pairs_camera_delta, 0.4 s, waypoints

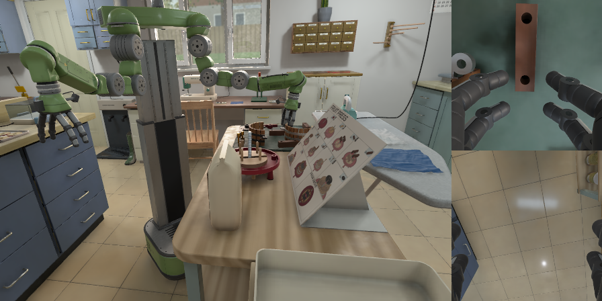R -533 -37 812, 3 93 37, 94 10 -32, 126, tips 18 -74 147, 18 74 147, -18 74 147, -18 -74 147. L 347 -147 1412, -14 92 37, 7 -36 93, 36, tips 19 26 147, 18 -26 147, -18 -25 147, -18 26 147. Base. Camera 462, -3 -93 -37

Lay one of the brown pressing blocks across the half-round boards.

R: position x=+0 y=+0 z=+0 index index_x=+0 index_y=+0 index_z=+0 middle middle_x=+0 middle_y=+0 middle_z=+0 | L: position x=+0 y=+38 z=+14 rotation rx=+0.4 ry=+0.0 rz=-0.1 grip=+1 thumb thumb_x=+0 thumb_y=+0 thumb_z=+0 index index_x=+0 index_y=+0 index_z=+0 middle middle_x=+0 middle_y=-1 middle_z=+0 ring ring_x=+0 ring_y=+0 ring_z=+0 | base forward=+0 left=+0 turn_left=+0.0
